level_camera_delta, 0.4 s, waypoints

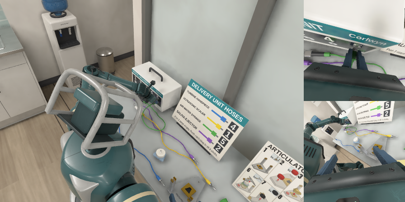R 149 785 300, -12 41 91, 91 41 -6, 110. L 50 952 1024, 46 81 37, 62 1 -79, 14. Base. Camera 1035, 2 68 73, 100 -3 0

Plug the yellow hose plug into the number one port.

R501500501500500500500 L500499502502500498515 B500500500
